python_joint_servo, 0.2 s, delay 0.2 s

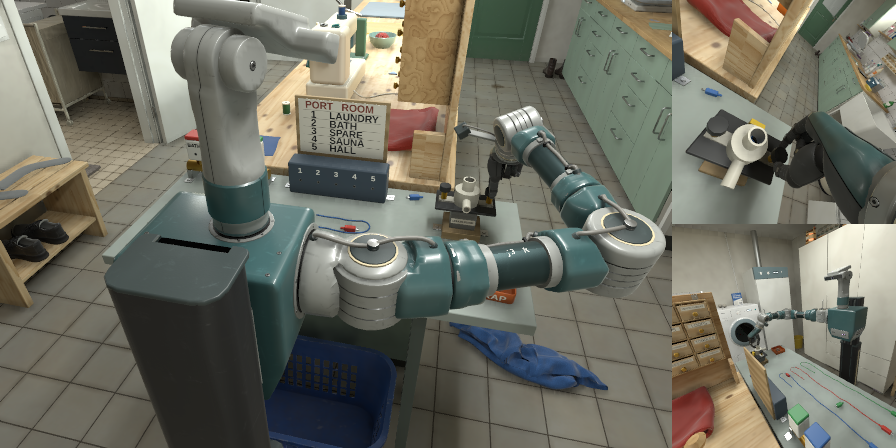R joints 92 72 -84 95 72 -65 32, 594 -372 1008, 1 0 -100, 99 -10 1, 10, tips 12 29 124, 16 64 125, 7 43 66, -10 41 58, -21 40 53. Torso joints 655. Base. Camera -380 -223 1558, 80 18 -58, 22 -97 0
arm.servo_j([1.601, 1.250, -1.464, 1.660, 1.257, -1.135, 0.567])
arm.gripper.move(0.010)
arm.move_thumb(0.012, 0.029, 0.124)
arm.move_index(0.016, 0.064, 0.125)
arm.move_middle(0.007, 0.043, 0.066)
arm.move_ring(-0.010, 0.041, 0.058)
arm.move_little(-0.021, 0.040, 0.053)
torso.move(0.655)
base.move(0.000, 0.000, 0.000)

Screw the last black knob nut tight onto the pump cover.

arm.servo_j([1.645, 1.086, -1.528, 1.663, 0.979, -1.577, 1.411])
arm.gripper.move(0.009)
arm.move_thumb(0.012, 0.028, 0.124)
arm.move_index(0.018, 0.064, 0.125)
arm.move_middle(0.007, 0.043, 0.065)
arm.move_ring(-0.010, 0.040, 0.059)
arm.move_little(-0.021, 0.041, 0.053)
torso.move(0.657)
